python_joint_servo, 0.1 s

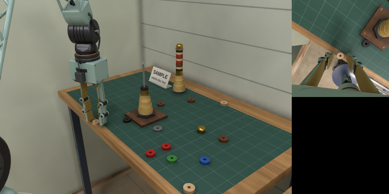R joints 50 28 129 0 23 15, 396 -430 829, -1 1 -100, -91 -42 0, 57. Torso joints 8. Camera -501 -74 1343, 75 -50 -42, -57 -82 -4
arm.servo_j([0.865, 0.494, 2.260, 0.001, 0.395, 0.267])
arm.gripper.move(0.057)
torso.move(0.008)

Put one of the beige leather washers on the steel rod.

arm.servo_j([0.865, 0.497, 2.264, 0.001, 0.386, 0.267])
